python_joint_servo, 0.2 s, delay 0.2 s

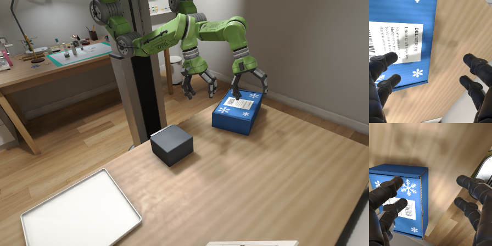R joints -7 -15 45 84 139 124 -52, 503 -135 158, 24 7 -97, -93 -28 -25, 75, tips 19 -46 147, 18 45 147, -18 45 147, -18 -45 147. L joints -20 12 33 56 147 91 10, 645 15 141, 42 -5 -90, 87 30 39, 92, tips 19 54 147, 18 -54 147, -18 -54 147, -18 55 147. Torso joints 817. Base. Camera 959 -711 554, -56 58 -59, 74 67 -6
right.servo_j([-0.123, -0.268, 0.785, 1.469, 2.434, 2.158, -0.908])
right.gripper.move(0.075)
right.move_thumb(0.019, -0.046, 0.147)
right.move_index(0.018, 0.045, 0.147)
right.move_middle(-0.018, 0.045, 0.147)
right.move_ring(-0.018, -0.045, 0.147)
left.servo_j([-0.355, 0.211, 0.582, 0.970, 2.571, 1.588, 0.176])
left.gripper.move(0.092)
left.move_thumb(0.019, 0.054, 0.147)
left.move_index(0.018, -0.054, 0.147)
left.move_middle(-0.018, -0.054, 0.147)
left.move_ring(-0.018, 0.055, 0.147)
torso.move(0.817)
base.move(0.000, 0.000, 0.000)

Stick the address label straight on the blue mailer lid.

right.servo_j([-0.058, -0.214, 0.873, 1.330, 2.306, 2.348, -1.095])
right.gripper.move(0.092)
right.move_thumb(0.019, -0.054, 0.147)
right.move_index(0.018, 0.054, 0.147)
right.move_middle(-0.018, 0.054, 0.147)
right.move_ring(-0.018, -0.054, 0.147)
left.servo_j([-0.391, 0.121, 0.581, 1.032, 2.566, 1.560, 0.227])
left.move_thumb(0.019, 0.053, 0.147)
left.move_index(0.018, -0.054, 0.146)
left.move_middle(-0.018, -0.055, 0.147)
